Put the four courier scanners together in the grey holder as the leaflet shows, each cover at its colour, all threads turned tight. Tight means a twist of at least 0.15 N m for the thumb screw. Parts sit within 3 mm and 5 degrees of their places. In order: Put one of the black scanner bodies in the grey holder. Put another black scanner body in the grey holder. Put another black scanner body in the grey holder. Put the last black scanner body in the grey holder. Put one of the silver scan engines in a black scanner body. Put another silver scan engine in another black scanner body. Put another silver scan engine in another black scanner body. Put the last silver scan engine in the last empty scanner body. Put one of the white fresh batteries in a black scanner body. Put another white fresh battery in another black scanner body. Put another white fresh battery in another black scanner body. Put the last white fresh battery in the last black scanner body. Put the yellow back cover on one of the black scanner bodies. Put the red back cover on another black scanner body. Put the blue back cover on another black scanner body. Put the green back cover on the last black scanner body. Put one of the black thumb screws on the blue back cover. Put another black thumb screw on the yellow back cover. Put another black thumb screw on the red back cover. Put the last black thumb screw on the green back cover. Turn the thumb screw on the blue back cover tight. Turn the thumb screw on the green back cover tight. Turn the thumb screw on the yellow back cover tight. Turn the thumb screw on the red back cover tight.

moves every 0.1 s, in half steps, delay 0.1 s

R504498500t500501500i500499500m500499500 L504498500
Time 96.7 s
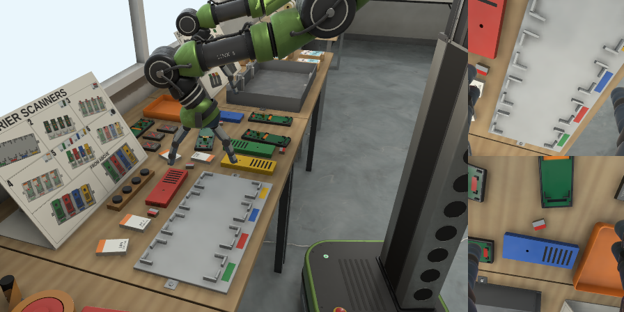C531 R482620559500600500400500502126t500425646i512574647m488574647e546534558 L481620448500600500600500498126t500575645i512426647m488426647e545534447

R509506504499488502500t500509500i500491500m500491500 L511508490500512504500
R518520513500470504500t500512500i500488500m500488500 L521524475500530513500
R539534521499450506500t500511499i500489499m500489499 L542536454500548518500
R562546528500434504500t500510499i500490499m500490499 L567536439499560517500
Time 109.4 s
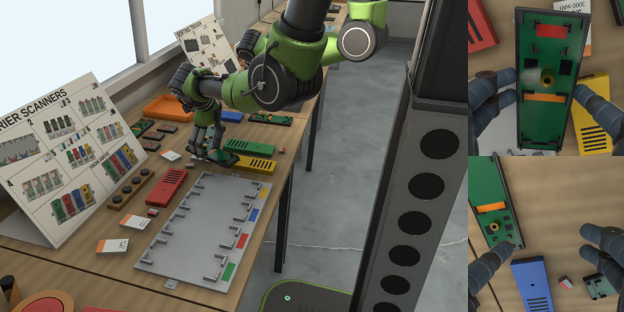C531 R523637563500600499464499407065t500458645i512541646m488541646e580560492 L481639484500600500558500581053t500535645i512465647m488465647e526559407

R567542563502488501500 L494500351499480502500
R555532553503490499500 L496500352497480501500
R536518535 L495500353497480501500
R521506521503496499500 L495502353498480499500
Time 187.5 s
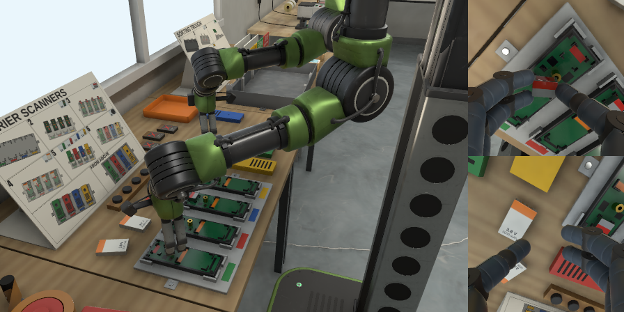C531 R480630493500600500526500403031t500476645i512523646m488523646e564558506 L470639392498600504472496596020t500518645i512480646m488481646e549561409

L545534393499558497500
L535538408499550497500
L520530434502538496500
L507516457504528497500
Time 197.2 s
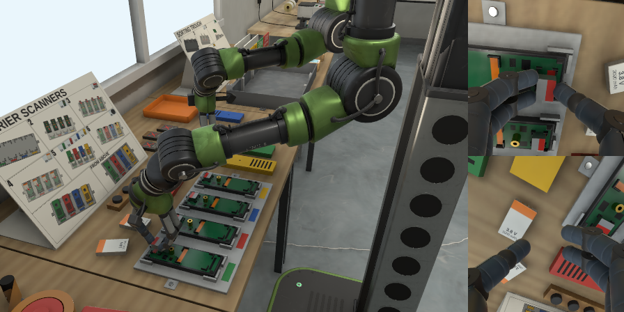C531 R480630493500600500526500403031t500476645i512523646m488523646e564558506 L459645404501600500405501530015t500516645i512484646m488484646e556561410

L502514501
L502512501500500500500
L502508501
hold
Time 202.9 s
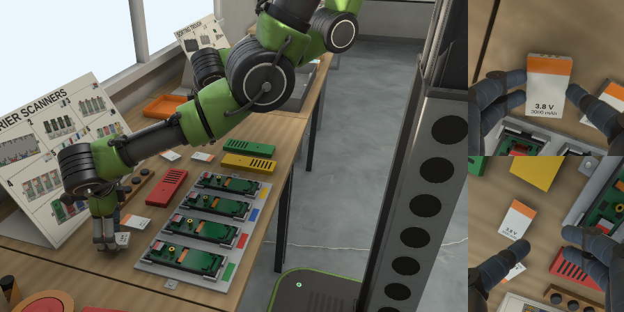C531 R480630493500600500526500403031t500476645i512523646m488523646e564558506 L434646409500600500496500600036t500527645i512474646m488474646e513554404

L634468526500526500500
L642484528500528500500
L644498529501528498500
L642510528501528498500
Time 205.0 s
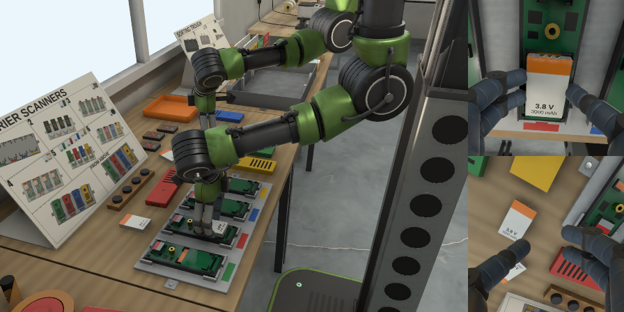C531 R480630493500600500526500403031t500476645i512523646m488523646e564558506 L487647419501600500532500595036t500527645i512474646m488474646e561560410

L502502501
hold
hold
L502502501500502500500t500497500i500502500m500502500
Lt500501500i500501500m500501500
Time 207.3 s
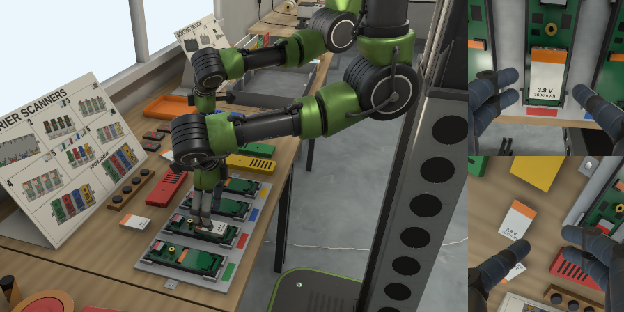C531 R479630493500600500526500403031t500476645i512523646m488523646e563558506 L487639419500600499532500595052t500535645i512465647m488466647e563560411

B521499503
B520499503
B511500502
hold
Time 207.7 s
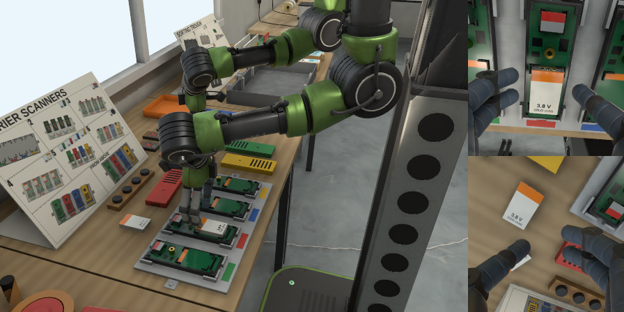C531 R471631496500600500527500404031t500476645i512523646m488523646e556558508 L478640422501600499531500595052t500535645i512465647m488466647e557560413

hold
hold
hold
hold
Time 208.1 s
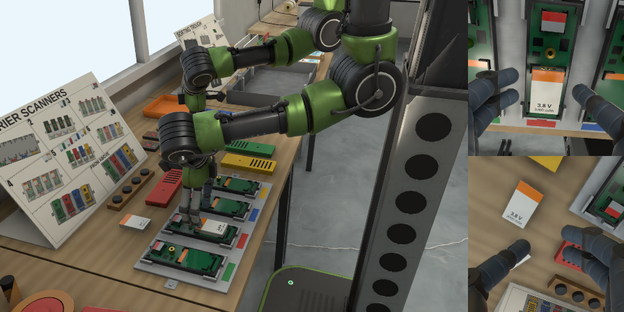C531 R473629495499600500527500404031t500476645i512523646m488523646e557558509 L481639421500600500531500595052t500535645i512465647m488466647e557560413

hold
hold
hold
hold
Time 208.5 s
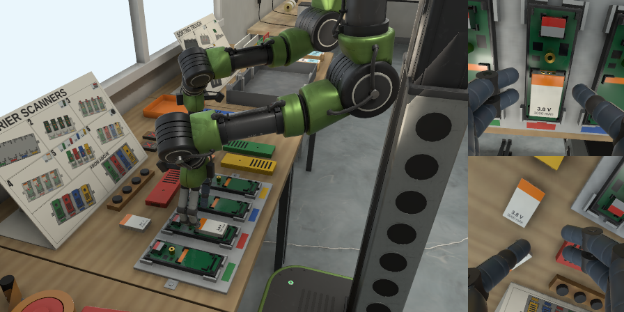C531 R472630495500600500526500404031t500476645i512523646m488523646e556558508 L479639421501600499531500595052t500535645i512465647m488466647e557560413

hold
L504498500
L496500503
L472500507
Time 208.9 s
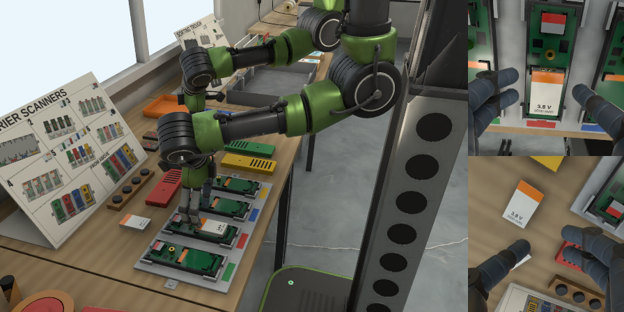C531 R473630495500600500527500404031t500476645i512523646m488523646e557558508 L480639421501600499531500595052t500535645i512465647m488466647e557560413

L446500512
L413498516
L389498520
L373504524
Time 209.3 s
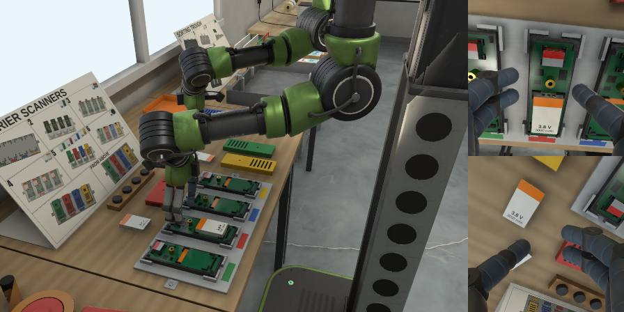C531 R472630495500600500527500404031t500476645i512523646m488523646e556558508 L469639423501600499531500595052t500535645i512465647m488466647e549561412

L373512524501502503500
L388516522
L409518519
L441512512
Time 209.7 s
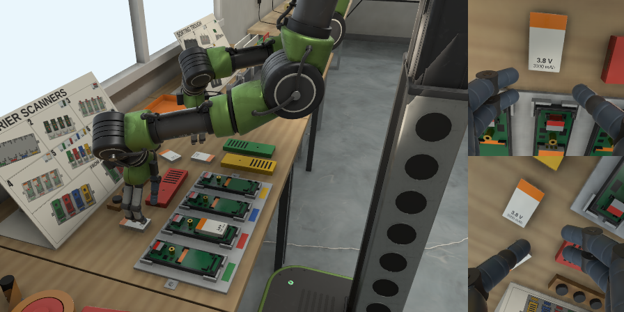C531 R472630495500600500527500404031t500476645i512523646m488523646e557558508 L446642427500600500532500595052t500535645i512465647m488466647e525559411

L468504507
L489500504
hold
hold
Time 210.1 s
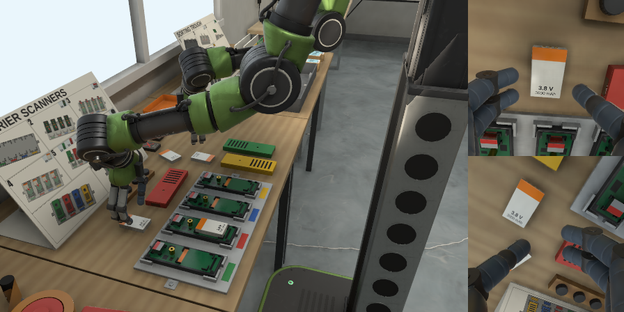C531 R472630495500600500527500404031t500476645i512523646m488523646e557558508 L440643429500600500532500595052t500535645i512465647m488466647e516557412

L502498501
hold
L502500501
L502514501t500497500i500503500m500503500
L503528504t500498500m500502500
L503540504501500498500t500497500m500503500
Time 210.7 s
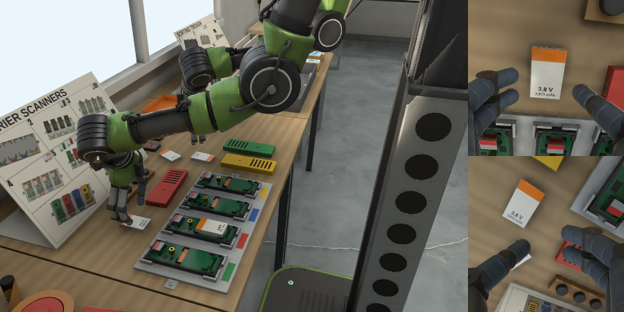C531 R472630495500600500527500404031t500476645i512523646m488523646e557558508 L440645429500600500532500595050t500534645i512467647m488467647e514557412

L503542504t500500501i500501500m500501500
L502532501
L502518501t500501500
hold
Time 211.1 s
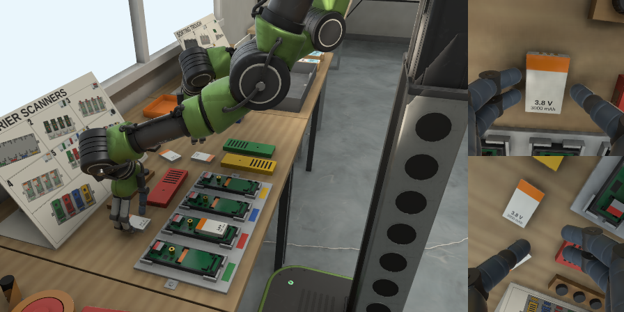C531 R472630495500600500527500404031t500476645i512523646m488523646e557558508 L440652429501600500532500595048t500533646i512468647m488468647e511556412

L502500501
hold
hold
Rt500495500i500505500m500504500 Lt500496500i500504500m500504500
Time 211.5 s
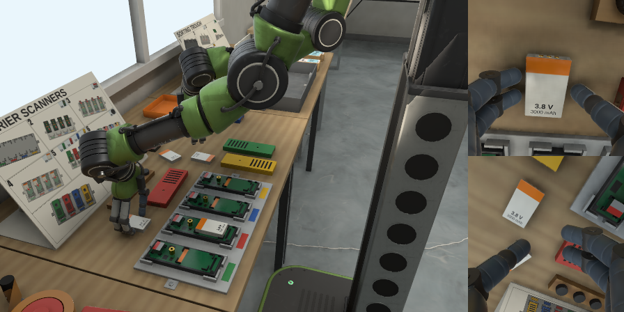C531 R472630495500600500527500404031t500476645i512523646m488523646e557558508 L440652429500600500532500595048t500533645i512468647m488468647e510555412

Rt500491500i500509500m500509500 Lt500495500i500505500m500505500
Lt500495500i500505500m500505500
Lt500499500i500501500m500501500
Rm500502500 Lt500496499i500503499m500504499
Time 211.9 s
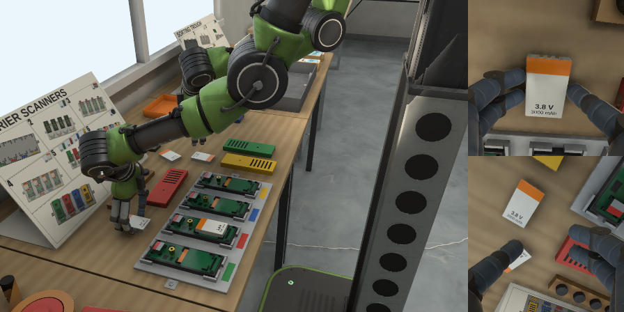C531 R472630495500600500527500404048t500467646i512532646m488532646e557558508 L440652429500600500532500595040t500529645i512472647m488472647e510555412

Lt500493498i500505499m500506499
R502498501500504500500
R496502503500520500500 Li500505499
R491504505499542502500 L502494501t500495499
R484506506499566502500 L502482501
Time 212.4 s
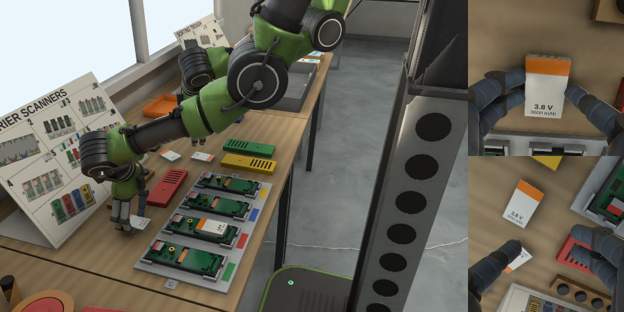C531 R472630495500600500519500402048t500467646i512532646m488532646e554558508 L440652429500600500532500595036t500527645i512473646m488473646e510555412

R482508509497584501500 L505468498
R480508510497592501500 L521450484
R481508511498596499500 L543438465
R483508512498596499500 L571444445
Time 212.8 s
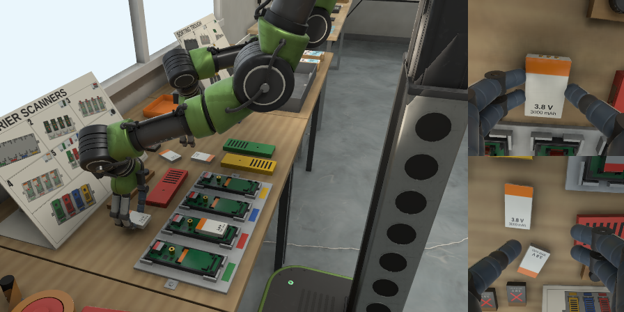C531 R468632496498600499475499403048t500467646i512532646m488532646e545555506 L441648428500600500532500595036t500527645i512473646m488473646e514557412

R483510512498596499500 L590458428
R485510513497596501500 L602476420
R483510512497596501500 L604490417
R485510513498596499500 L603504419498498499500
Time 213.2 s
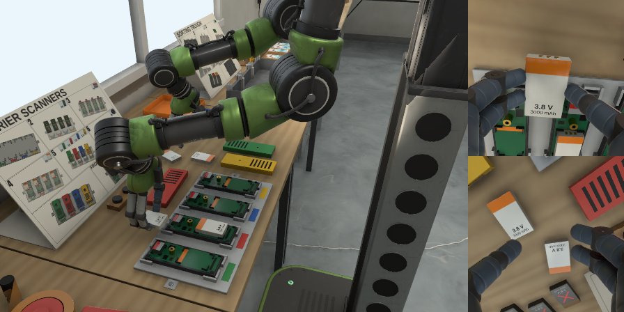C531 R465634498498600499424498435048t500467646i512532646m488532646e532549506 L455640416500600501532499595036t500527645i512473646m488473646e532560410

R484510515498596499500 L601514419
R485510513498596499500 L589522430
R487510514498598499500 L575524441
R488510512498598499500 L552516461
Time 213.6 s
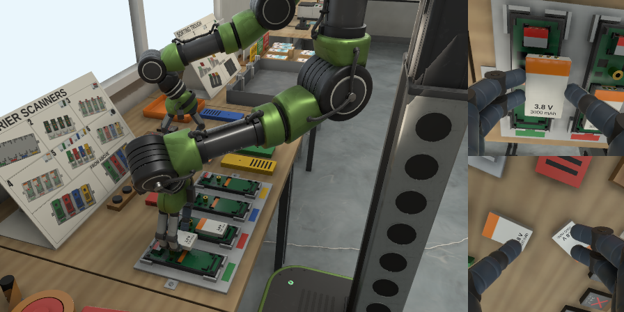C531 R461636500498600500400498498048t500467646i512532646m488532646e522543510 L474642401500600501531499595036t500527645i512473646m488473646e546561413

R488510512497598501500 L531508477
R486510511497598501500 L515502492
R487512514498598499500
R485512513498598499500
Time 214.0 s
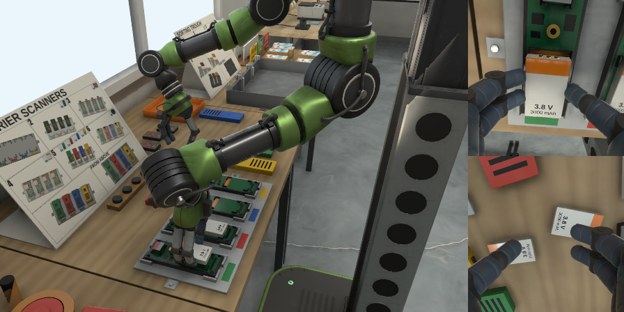C531 R459638502498600500413498550048t500467646i512532646m488532646e522543514 L479644396500600500531500595036t500527645i512473646m488473646e548561414

R485512513498596499500
R484510510498596499500
R484510510498596499500
R483508512497598501500
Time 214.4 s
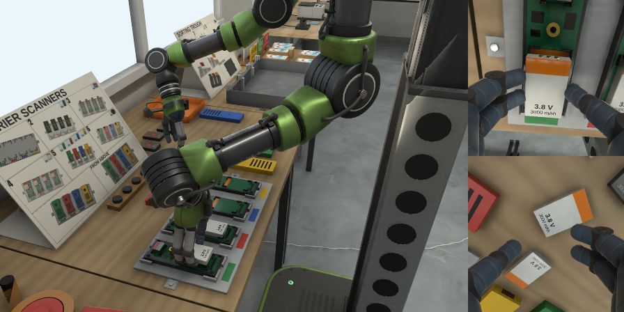C531 R456641504499600501458499591048t500467646i512532646m488532646e526546518 L479644396501600500531500595036t500527645i512473646m488473646e548561414

R485508513497596501500
R486508511497596501500
R484506510497594501500
R487504509499584502500
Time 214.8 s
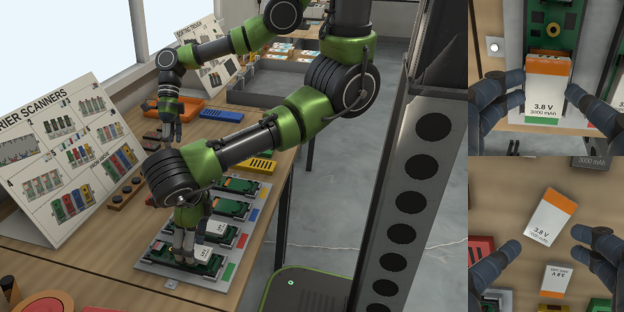C531 R452642506500600500519500598048t500467646i512532646m488532646e534550519 L479644396501600500531500595036t500527645i512473646m488473646e548561414

R490502506499570502500
R496502505502552501500
R499500502502534501500
R503500499502518501500
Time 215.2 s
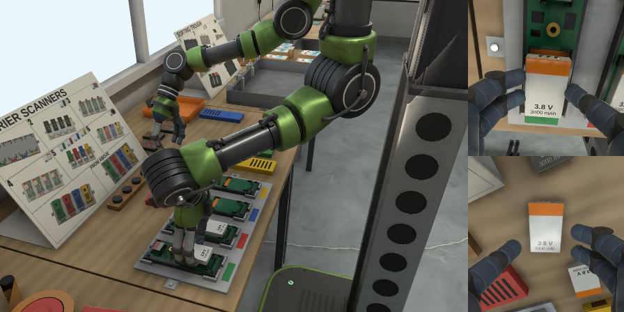C531 R450643508500600499563500577048t500467646i512532646m488532646e540553518 L479644396501600500531500595036t500527645i512473646m488473646e548561414

hold
hold
hold
R502514501502498501500 L502502501
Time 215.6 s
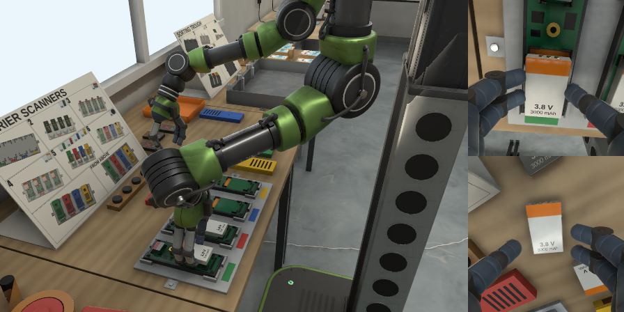C531 R450643507500600500567500574048t500467646i512532646m488532646e541554518 L479644396501600500531500595036t500527645i512473646m488473646e548561414

R501528503 L501506503497502501500
R501540503 L500512504
R501542503 L501514503
R502534501 L502514501
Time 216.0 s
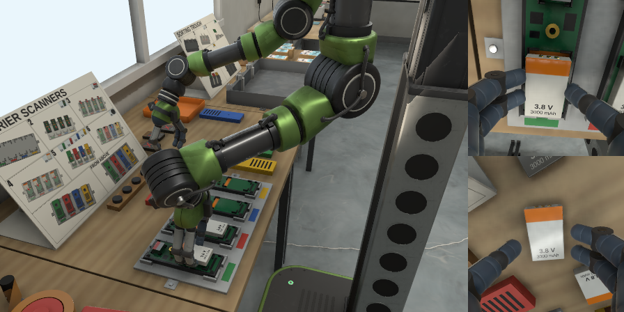C531 R450648508500600500567500574048t500467646i512532646m488532646e538553518 L479645397500600499532501595036t500527645i512473646m488473646e548561414

R502518501 L502510501
R503506499 L502506501
L503502499
hold
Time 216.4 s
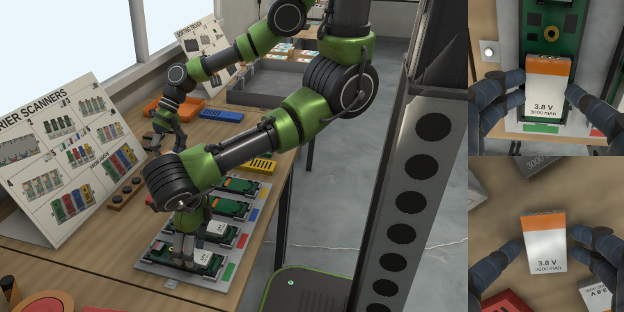C531 R449652508500600500567500574048t500467645i512532646m488532646e535551518 L479647397500600499532501595036t500527645i512473646m488473646e547561414

hold
hold
Rt500505500i500496500m500495500 Lt500498500i500502500m500503500
Lt500501500i500501500m500501500
Rt500505500i500496500 Lt500502500i500498500m500498500
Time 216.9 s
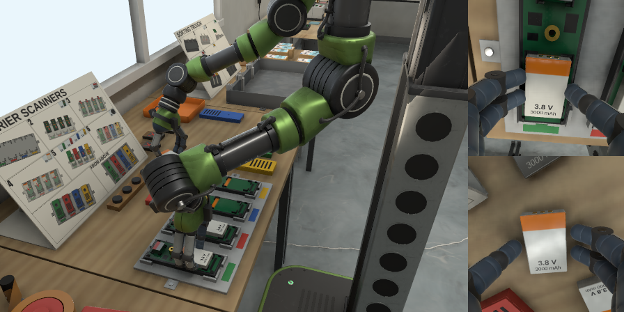C531 R449652508500600500567500574047t500468645i512531646m488531646e535551518 L479647397500600499532501595036t500527645i512473646m488473647e547561414

Rt500504500i500496500m500496500 Lt500503500i500497500m500497500
Rt500503499i500498500m500498500 Lt500503500i500495500m500495500
Rt500507498i500496499m500496499 L502500501t500505500i500494500m500493500
Rm500496499 Li500493500m500493500
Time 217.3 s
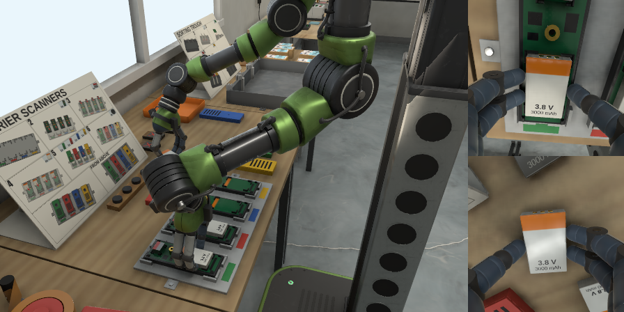C531 R449652507500600500567500574039t500472645i512527646m488527646e535551518 L479648397500600499532501595041t500530645i512471646m488472646e547561414

R502500501i500496499m500495499 Lt500503500i500497500
Lm500499500
hold
R502498501 L502498501t500501500
R502496501 L502496501
R502488501 L502488501
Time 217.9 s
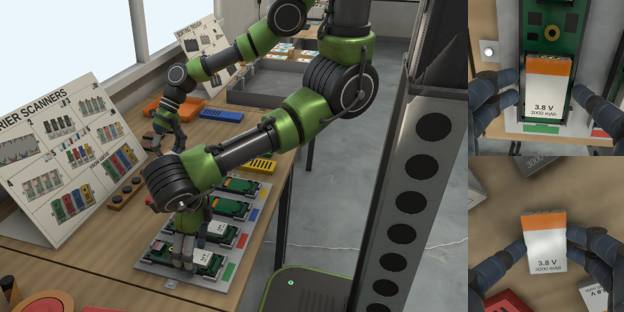C531 R450652508500600500567500574037t500473645i512527646m488526646e535551518 L479648397500600499532501595051t500534645i512466646m488466646e547561414

R502476501 L502476501
R513460491500496500500 L498458513500496500500
R534444474500492500500 L492442536500490500500
R563442452500486500500 L480432566500482500500
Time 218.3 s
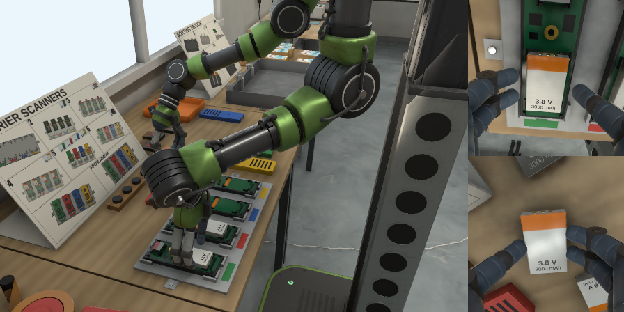C531 R450648507500600500566500575037t500473645i512527646m488526646e542554517 L479643398500600499531501595052t500535645i512466646m488466646e550561415

R587450433500482500500 L472434595502474501500
R603468419498478499500 L468446604504472502500
R610484413498476499500 L471462597504474502500
R611496411498476499500 L478478574504480502500
